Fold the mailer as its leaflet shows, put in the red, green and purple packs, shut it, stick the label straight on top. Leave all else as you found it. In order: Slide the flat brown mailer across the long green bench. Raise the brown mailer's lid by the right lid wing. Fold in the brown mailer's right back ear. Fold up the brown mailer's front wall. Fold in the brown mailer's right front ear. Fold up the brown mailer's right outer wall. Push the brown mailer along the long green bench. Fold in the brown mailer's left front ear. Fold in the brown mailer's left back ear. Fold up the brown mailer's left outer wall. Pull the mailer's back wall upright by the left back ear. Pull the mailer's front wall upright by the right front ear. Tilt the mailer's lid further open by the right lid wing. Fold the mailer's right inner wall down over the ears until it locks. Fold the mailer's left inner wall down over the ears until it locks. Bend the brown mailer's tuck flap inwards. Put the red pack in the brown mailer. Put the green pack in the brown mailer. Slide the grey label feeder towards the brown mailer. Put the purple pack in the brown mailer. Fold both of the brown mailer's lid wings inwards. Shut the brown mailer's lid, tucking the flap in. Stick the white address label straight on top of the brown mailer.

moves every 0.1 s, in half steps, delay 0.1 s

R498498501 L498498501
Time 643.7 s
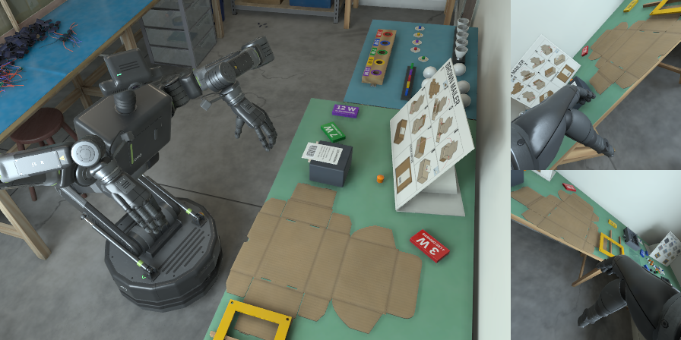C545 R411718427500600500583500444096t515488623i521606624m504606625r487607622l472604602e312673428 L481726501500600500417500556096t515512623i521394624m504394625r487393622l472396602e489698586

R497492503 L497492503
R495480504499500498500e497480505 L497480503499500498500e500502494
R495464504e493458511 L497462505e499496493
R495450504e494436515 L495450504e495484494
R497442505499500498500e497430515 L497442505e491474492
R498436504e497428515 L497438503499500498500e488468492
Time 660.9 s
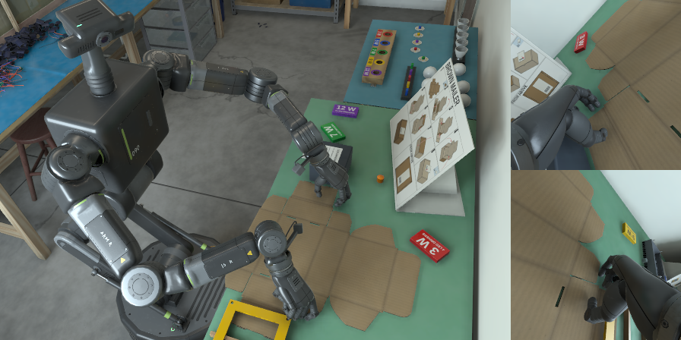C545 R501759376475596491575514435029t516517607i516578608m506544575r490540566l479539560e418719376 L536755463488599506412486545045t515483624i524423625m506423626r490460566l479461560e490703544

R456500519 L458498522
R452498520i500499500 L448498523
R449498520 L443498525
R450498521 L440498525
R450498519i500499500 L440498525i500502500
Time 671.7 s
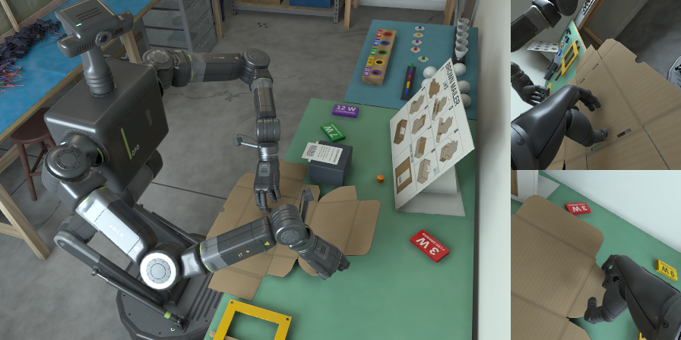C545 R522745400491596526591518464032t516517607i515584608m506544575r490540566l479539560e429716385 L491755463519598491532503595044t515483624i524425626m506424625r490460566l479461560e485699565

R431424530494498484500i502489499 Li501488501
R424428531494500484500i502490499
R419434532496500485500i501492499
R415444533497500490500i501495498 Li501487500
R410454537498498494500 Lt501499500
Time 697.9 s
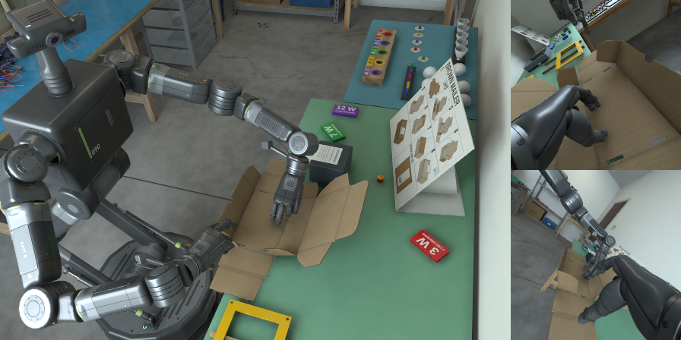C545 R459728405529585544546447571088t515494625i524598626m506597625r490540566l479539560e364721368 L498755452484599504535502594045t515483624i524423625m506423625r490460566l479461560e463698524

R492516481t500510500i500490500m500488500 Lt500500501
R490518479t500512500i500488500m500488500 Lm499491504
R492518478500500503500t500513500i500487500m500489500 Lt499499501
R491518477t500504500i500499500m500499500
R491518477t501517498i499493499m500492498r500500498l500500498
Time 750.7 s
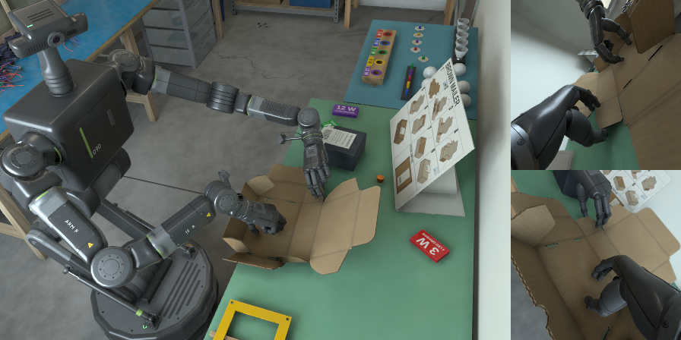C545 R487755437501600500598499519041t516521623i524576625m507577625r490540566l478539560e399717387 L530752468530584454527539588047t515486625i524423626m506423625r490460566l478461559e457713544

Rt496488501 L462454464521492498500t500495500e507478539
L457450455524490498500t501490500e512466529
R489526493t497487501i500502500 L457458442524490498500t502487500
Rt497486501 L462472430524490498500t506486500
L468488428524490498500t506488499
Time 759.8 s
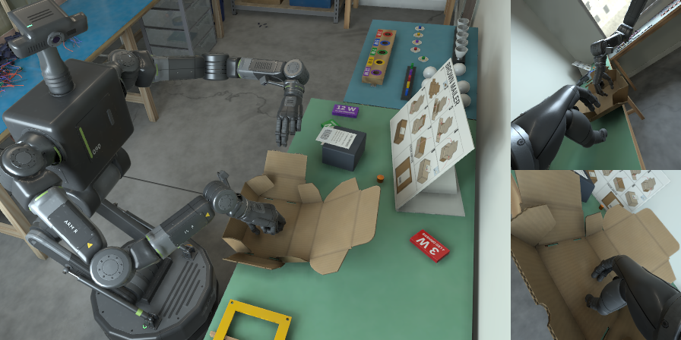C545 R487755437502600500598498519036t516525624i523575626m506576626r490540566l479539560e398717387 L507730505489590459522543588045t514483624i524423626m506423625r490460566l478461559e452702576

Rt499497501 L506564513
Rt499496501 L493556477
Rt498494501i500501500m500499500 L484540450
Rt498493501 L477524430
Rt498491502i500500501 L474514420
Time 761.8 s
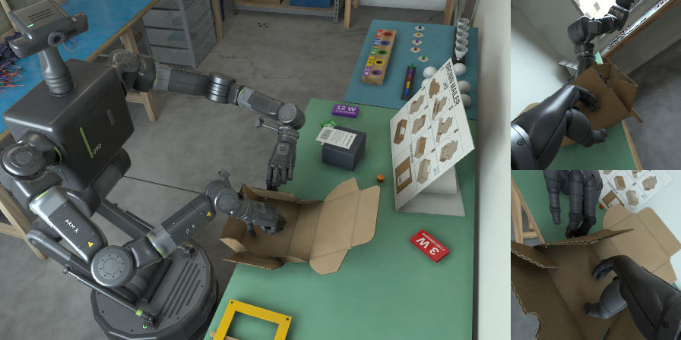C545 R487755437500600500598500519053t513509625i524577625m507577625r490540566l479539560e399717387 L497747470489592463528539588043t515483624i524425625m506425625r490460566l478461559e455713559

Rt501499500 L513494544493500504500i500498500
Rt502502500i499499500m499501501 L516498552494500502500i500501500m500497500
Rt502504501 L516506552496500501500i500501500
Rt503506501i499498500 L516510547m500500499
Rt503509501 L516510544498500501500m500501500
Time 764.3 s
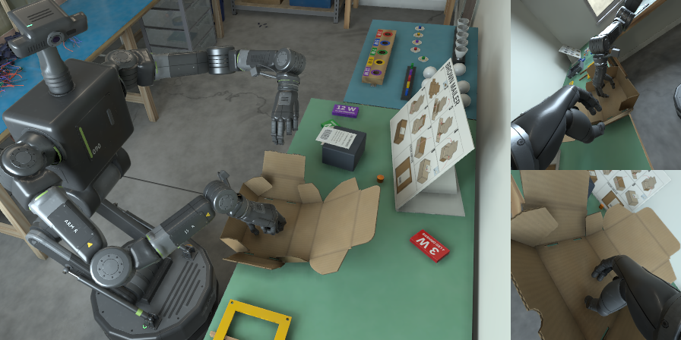C545 R487755436501600500598499519040t516522624i523576625m506577625r490540566l479539560e398717387 L502714487497599484521517596022t515471623i524434625m506434625r490460566l479461559e459692568

Rt497494501 L498520405512502490500
Rt497493501m501498500 L531536432507506484500
Rt497492501 L560550457505508478500
Rt497491501 L577562477503508476500
Rt496490501m500499501 L578568484502508477500
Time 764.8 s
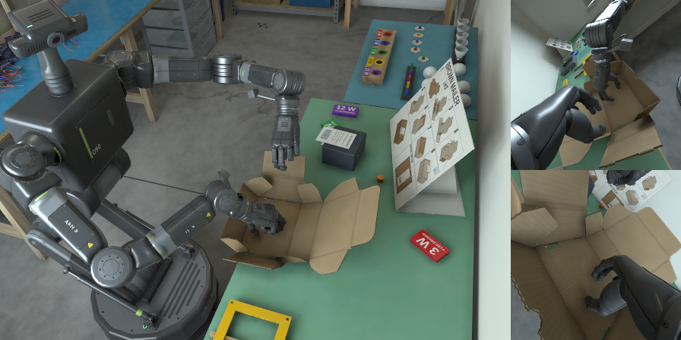C545 R487755436500600500598500519040t516521624i523576625m506576625r490540566l479539560e399717387 L505720468506600494525504597027t515474624i524433625m506432626r490460567l479461559e465691551

Rt496490501 L561574485501506483500
Rt496489501 L544580487501504489500
Rt496489501 L524576488500502494500
Rt496488501m500501501 L515570490
L508558491
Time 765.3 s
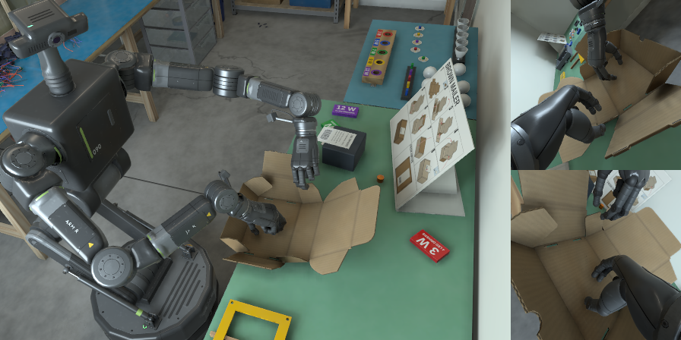C545 R487755437500600500598500518041t516520624i523576625m506575625r490540566l479539560e399717387 L519738465517598495530500595027t515474624i524433625m506432626r490460567l479461559e465696540

Rt495487500m500502500 L505548490e497512484
Rt495486500m500503500 L502530493e498504491
Le499500496
Rt495485500
Rt495484501m500503501 L499498498
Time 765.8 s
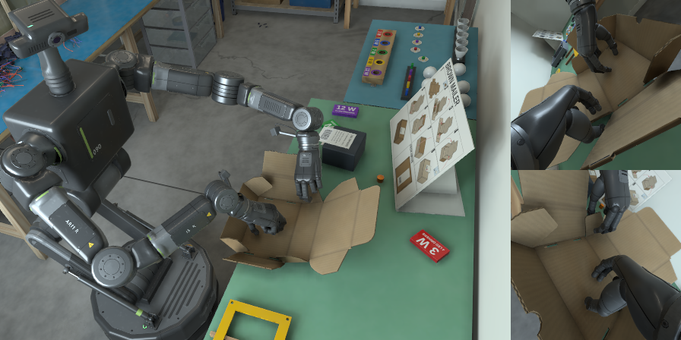C545 R487755437500600500598500518041t516520624i523576625m506575625r490540566l479539560e399717387 L521748463518598495530500595027t515474624i524433625m506432626r490460567l479461559e464699537

hold
Rt495483501m501503501
Rt495483500m501503501
Rt495482500
L497496500
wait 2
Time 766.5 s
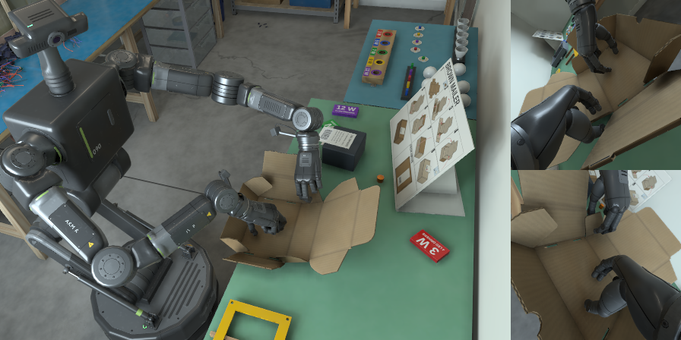C545 R487755437500600500598500518047t514514625i523576625m507577625r490540566l479539560e399717387 L521748463518598494530500595027t515474624i524433625m506432626r490460567l479461559e464699537

Rt498490499
Rt499494499
Rt501498500m499501501
Rt502502500 Lt500495500i500503500m500505500
Rt502504501 Lt500494500i500505500m500506500
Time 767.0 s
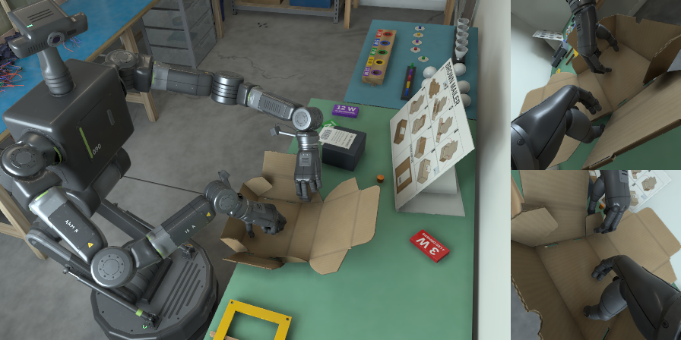C545 R487755437501600500598499519057t511505624i523576625m507578625r490540566l479539560e399717387 L521747463518598494530500595027t515474624i524433625m506432626r490460567l479461559e464699537

Rt503506501 Lm500506500
Rt504508501i501500501 Lt500495500i500505500m500506500
Rt504510500m499500501 Lt500496500i500505500m500506500
Rt505512500m499499501 Lt500496500i500505500m500506500
Rt505513500 Lt500495500i500505500m500506500
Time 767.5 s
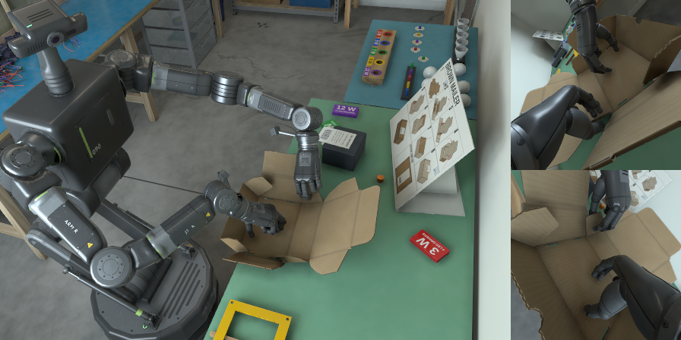C545 R487755436501600500598499519056t512507624i524577626m507579625r490540566l479539560e398717387 L520747463518598494530500595011t515466624i524440625m506441626r490460567l479461559e464699537

Rt505515500m499498501 Lt500495500i500505500m500506500
Rt506516500 Lt500495500i500505500m500505499
Rt506516499 Lt500501500i500505500m500501499
Rt505515498i499498499m500497500 Lt500495498i500501499m499505497r500500499
Rt504513498 Lt501489496i499503498m499507496r500500497l500500498
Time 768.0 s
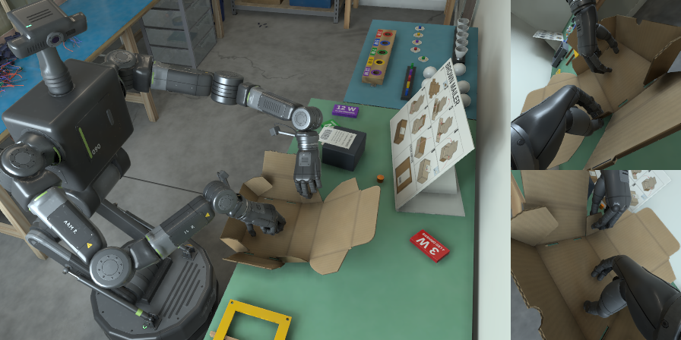C545 R487755436501600500598499519049t515514625i524578626m506578626r490540566l479539560e398717387 L520747463518598494530500595002t515463625i524446626m507445627r490460567l479461559e464699537

Lt501485494i498504497m499508496
Lt501487496m499508496r500500497l500500497
Rt501506500m500497501 Li499505498m499509496r500500497
Rt500504500 Lr500500497l501500498
Rt499501501 Lr500500497l501499498
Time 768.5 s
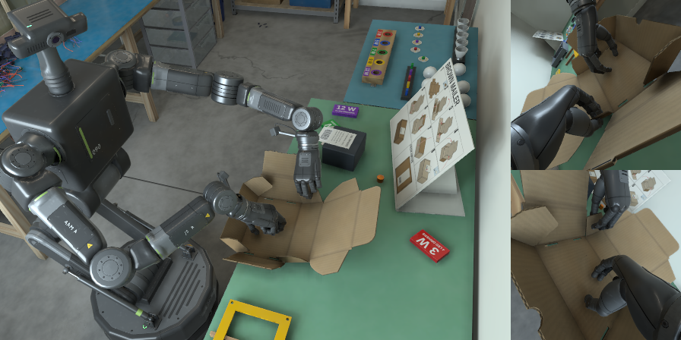C545 R487755436501600500598499519038t518523623i524576625m506578625r490540566l479539560e398717387 L520747463518598494530500595000t515461624i523446625m506446626r490460563l479460556e464699537

Rt499500501i500501501
Rt498499501 Lr500500497l500500498
Rt497497501m500497500
Rt497496501 L496498501499500496500r500499497l500500498
Rt496495501i500501500 L487496503497500490500
Rt496493501 L475496505497500484500
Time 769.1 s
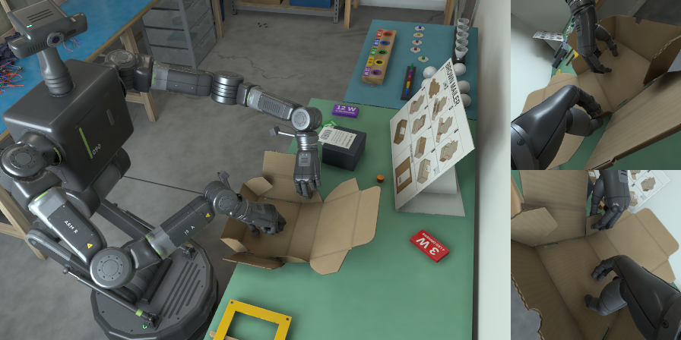C545 R487755436501600500598499519038t518523624i523576626m506577625r490540566l479539560e398717387 L520747463520598494530500595000t515461624i524446625m506446626r491460558l479460553e464699538

Rt496492501i501501499 L468496506494500481500t502489496r499499499l500499499
Rt495491501 L461500504493500480500
Rt495491501i501502500m501499500 L459504504492500478500
Rt495490501i500501500 L457508502495500478500t502488496r500498499l500499499
Rt494489501 L459514501495500478500
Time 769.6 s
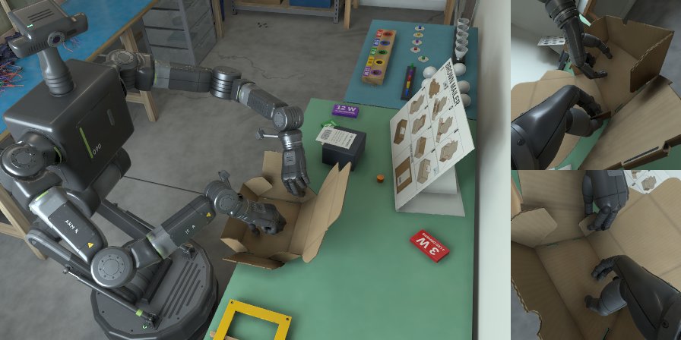C545 R487755437501600500598499518039t517522624i524577625m506575625r490540566l479539560e399717387 L514746464536593488530500595000t514461624i523448625m506447625r490459556l478459551e461703551

Rt494488501m500501501 L462520501495500478500
Rt494487501 L463526503493500480500m500506498
Rt494486501 L467528504494500481500
Rt494485501m501502501 L471528503496500485500
Rt494484500i500499500 L479524502498500491500
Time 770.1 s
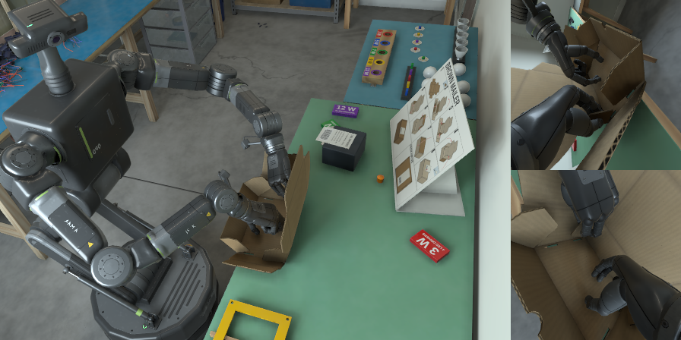C545 R487755437501600500598499518039t516522624i524577625m506575625r490540566l479539560e399717387 L508749464553583483530500595000t514461624i523448625m506448624r490457556l478458551e456707562

Rt494483500m501503500 L486520502500500497500
Rt494482500
Rt495484500m500504500 Lt503487495m500504499
Rm500503501
R500500497500500500500m500503501
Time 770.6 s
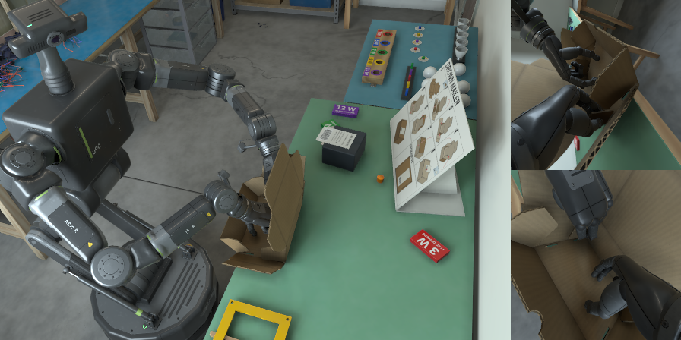C545 R487755437500600500598500518048t513513624i524577625m507577625r490540566l479539560e399717387 L506750464556581482530500595000t514462624i523448625m506448624r490457556l478458551e455709564

Rt498492500
Rt501500501i499500501
R497500500t504510500
R497500500t504511500m499502501
R500498500t503509500
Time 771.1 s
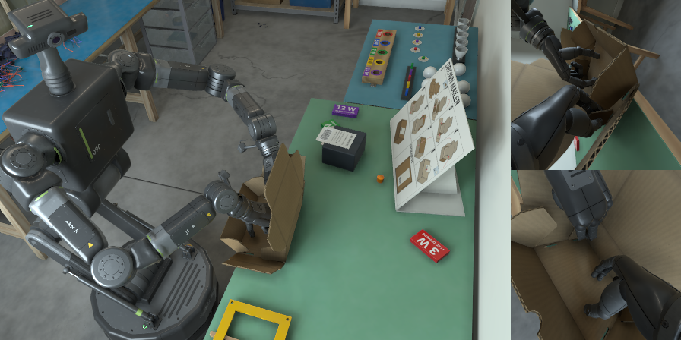C545 R487755436500600500598500518052t513510624i523577626m507578625r490540566l479539560e399717387 L506750464556581482530500595000t514461624i523448625m506449624r490457556l478458551e455709564

Rt502505500 Lt504486495m500503499
R499498498
Ri501500499
Rt500499500i501501499
Rt500498500i500502500m500502500 Lt505479492i498508497m500507498
L493510501501500502500t506475489i497510496m500509497
R496508498
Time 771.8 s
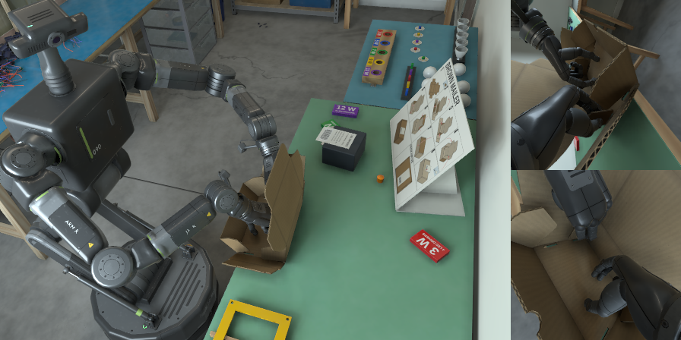C545 R487755436500600500598500518047t515516624i524578625m506579626r490540566l479539560e399717387 L506750464556581482530500595000t514461624i523448625m506448624r490457556l478458551e455709564

R492520496 L492512499500500500500i498510495
R490522498498500501500 L492516499502500499500
R493516498m501500500 L492520499500500497500
R494500500t500498501 L492522499
R494476502 L494524500500500500500
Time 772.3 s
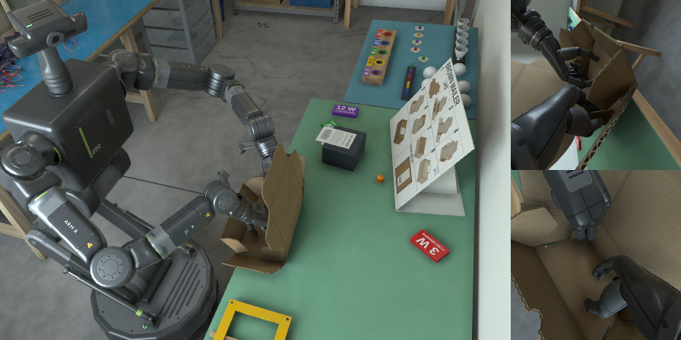C545 R487755436501600500598499518048t515517624i523579626m506581625r490540566l479539560e399717387 L506751464559579482530500595000t515461624i523448624m507449624r490457556l478458551e454709565

R491444505t500497500
R490410503500498500500t500499500m500499500 L496520501
R483406501499492498500t500501500
R479418497495484497500t500501500
R474440494492474494500
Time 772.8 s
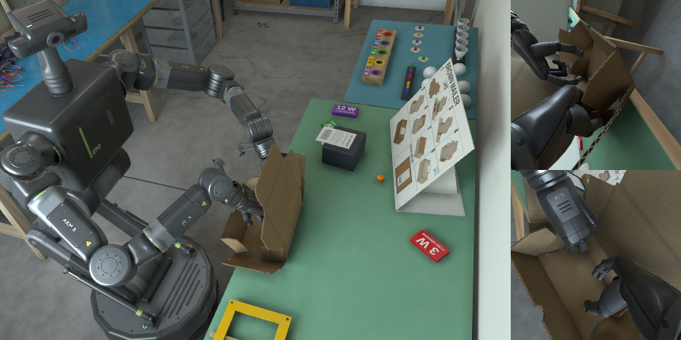C545 R485742437500600499598500520050t515514625i523579626m507579625r490540566l479539560e400712385 L506751464560577481530501595000t515461624i523448624m507449624r490457556l478458551e453710565

R470454489489468491500
R467468489488464489500 Lt505474489m499507498
R466472487488462489500
R467476486488460489500
R466482482488460489500e468480462
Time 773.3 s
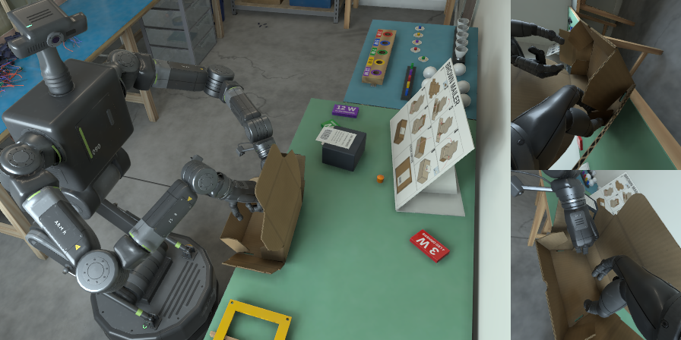C545 R478731435509599492590495544049t515515625i523579626m507579625r490540566l479539560e396708378 L505751464560577481530501595000t514461624i523448624m507449624r490457556l478458551e453710565

R465490480488460489500
R462496477489462491500
R464500476488462492500
R462502474487462490500
R462502474488460489500
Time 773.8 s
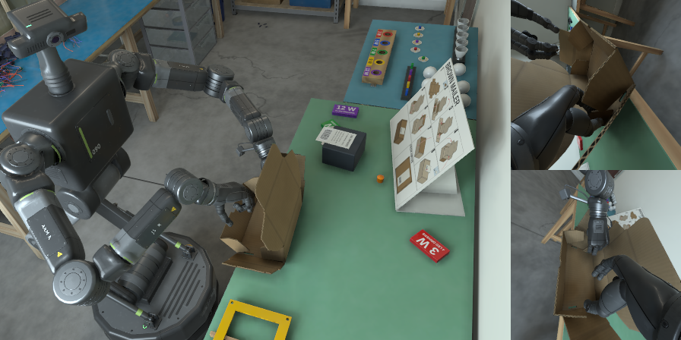C545 R471729431520597487573494568049t515515625i523579626m507579625r490540566l479539560e388705369 L505751464560577481530501595000t514461624i523448624m506449624r490457556l478458551e453710565

R462502474488460489500
R464502473488460489500 Lt506474488
R464504473487462490500
R467502476489466491500
R472502479491470492500
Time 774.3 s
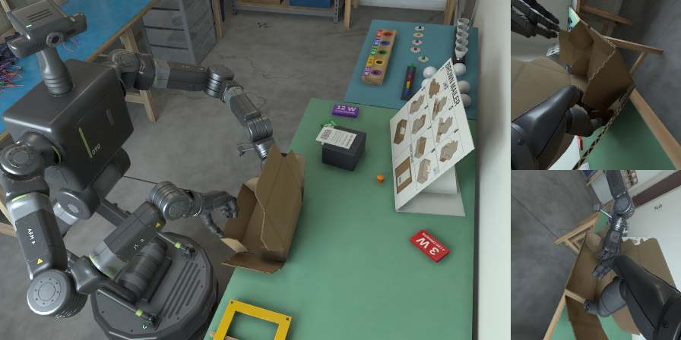C545 R461729424535593486544497590049t515515625i523579626m507579625r490540566l479539560e377703363 L505751464560577481530501595000t514461624i523448624m506449624r490457556l478458551e453710565

R480500486493478495500
hold
hold
hold
hold
hold
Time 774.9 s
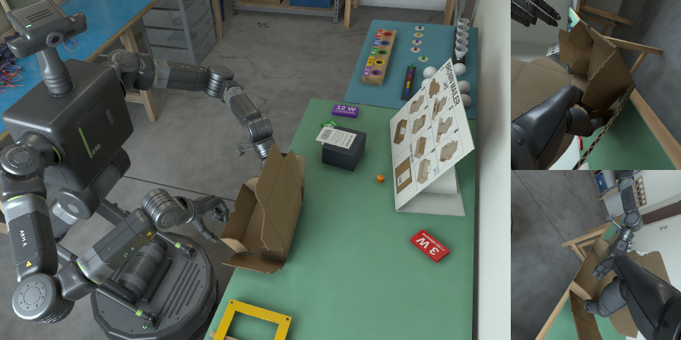C545 R457729421540591487530500595049t515515625i523579626m507579625r490540566l479539560e372702360 L505751464560577481530500595000t515461624i523448624m506449624r490457556l478458551e453710565

R503500500
R504502502
hold
Lm499506498
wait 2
R506508500499500496500t500503500i500496500m499496500
